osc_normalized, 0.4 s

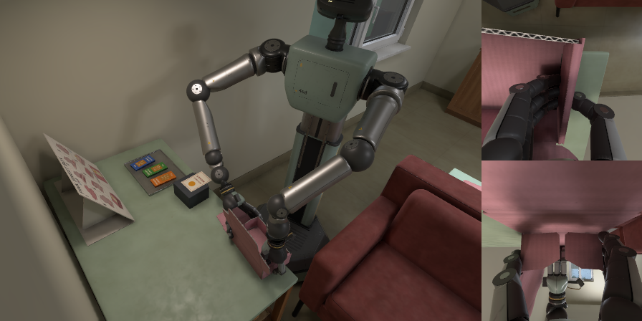R 537 -43 818, 31 77 -56, -94 34 -6, 126, tips 0 -73 146, 23 66 149, 0 72 148, -23 70 147. L 627 136 804, 2 9 -100, 37 92 9, 4, tips 0 12 143, 23 -9 143, 0 -9 144, -23 -10 144. Base. Camera 1218 288 1824, -66 -37 -65, -53 84 7

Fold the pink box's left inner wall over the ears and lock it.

[0.000, 0.002, 0.000, 0.000, 0.000, 0.000, -0.79, 0.000, 0.000, 0.000, 0.000, 0.000, 0.000, 0.000, 0.000, 0.000, 0.000, 0.000, 0.000, 0.003, 0.002, 0.046, -0.094, 0.044, 0.000, 1.00, 0.000, 0.000, 0.000, 0.000, 0.000, 0.000, 0.000, 0.000, 0.000, 0.000, 0.000, 0.000, 0.001, -0.001, -0.001]
